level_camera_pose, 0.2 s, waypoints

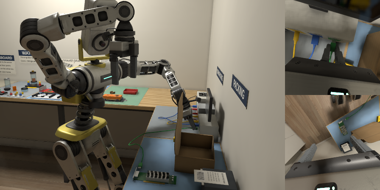R -58 168 819, 0 100 0, 44 0 90, 110. L 292 541 1291, 44 90 -7, -17 0 -99, 16. Base. Camera 596, 0 27 96, 100 -1 0
R486542455500600500544500590110 L573635573544590493483500401016 B500500500

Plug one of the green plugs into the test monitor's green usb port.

L575635572544590493483500401000
